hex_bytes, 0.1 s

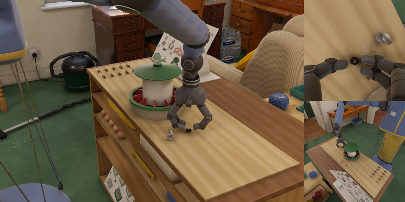R 134 678 1101, 0 100 0, -97 0 23, 28, tips 0 -26 158, 15 25 160, -15 24 160. Base. Camera 706, 0 46 89, 100 1 0

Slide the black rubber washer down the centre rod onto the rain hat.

7FE7FB823800800800CFF800800800800800800800800800800800800
